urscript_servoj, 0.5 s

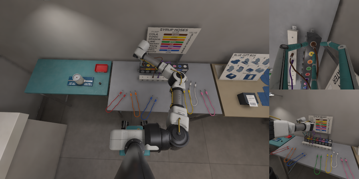R joints 75 18 -81 72 66 -87 75, 728 -90 156, 16 -6 -99, 91 -37 17, 52, tips 0 -32 200, 28 16 200, -28 16 200. Torso joints 494. Base. Head 0 68. Camera 36 -6 1144, 37 0 -93, 0 -100 0
servoj([1.3141, 0.3194, -1.4092, 1.2576, 1.1438, -1.5229, 1.3040])
rq_move(179)
set_thumb([0.000, -0.032, 0.200])
set_index([0.028, 0.016, 0.200])
set_middle([-0.028, 0.016, 0.200])
set_torso([0.494])
set_base([0.000, 0.000, 0.0000])
set_head([0.0011, 1.1862])

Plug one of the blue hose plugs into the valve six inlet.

servoj([1.4496, 0.3894, -1.3253, 1.4867, 1.2621, -1.7364, 1.4211])
rq_move(180)
